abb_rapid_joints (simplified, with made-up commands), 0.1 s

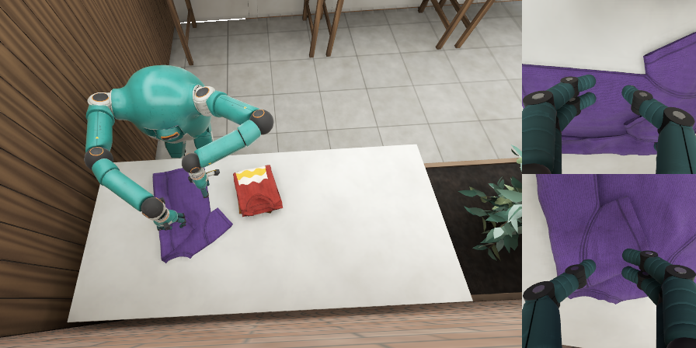R joints 133 19 -94 46 112 -85 -55, 597 76 877, 0 0 -100, -33 94 0, 30, tips 0 -24 145, 12 23 146, -12 22 147. L joints 128 82 -86 121 106 -84 -102, 447 207 902, 2 -1 -100, 98 21 1, 30, tips 0 24 146, 12 -23 147, -12 -23 147. Torso joints 357. Base. Camera 899 471 1963, -43 -2 -90, 4 100 -4
T_ROB_R: MoveAbsJ [132.8,18.5,-94.2,46.4,112.2,-85.3,-55.5], v10, fine, tool0;
T_ROB_R: g_MoveTo 29.6;
T_ROB_R: Set_thumb [0.0,-23.9,145.4];
T_ROB_R: Set_index [11.5,23.1,146.4];
T_ROB_R: Set_middle [-11.5,22.5,146.7];
T_ROB_L: MoveAbsJ [127.7,81.5,-86.5,120.6,105.8,-83.6,-102.1], v10, fine, tool0;
T_ROB_L: g_MoveTo 29.5;
T_ROB_L: Set_thumb [0.0,23.8,145.5];
T_ROB_L: Set_index [11.5,-22.9,146.6];
T_ROB_L: Set_middle [-11.5,-22.8,146.8];
Set_torso [356.5];
Set_base [0.0,0.0,0.0];

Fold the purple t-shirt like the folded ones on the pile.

T_ROB_R: MoveAbsJ [132.7,18.5,-94.2,45.8,112.2,-85.4,-55.1], v30, fine, tool0;
T_ROB_R: g_MoveTo 29.1;
T_ROB_R: Set_thumb [0.0,-23.8,145.4];
T_ROB_R: Set_index [11.5,22.4,146.3];
T_ROB_R: Set_middle [-11.5,22.6,146.6];
T_ROB_L: MoveAbsJ [128.1,81.5,-87.9,117.1,105.7,-83.7,-97.4], v150, fine, tool0;
T_ROB_L: g_MoveTo 29.7;
T_ROB_L: Set_thumb [0.0,23.9,145.5];
T_ROB_L: Set_index [11.5,-22.4,146.4];
T_ROB_L: Set_middle [-11.5,-22.1,146.7];
Set_base [0.0,0.2,0.0];
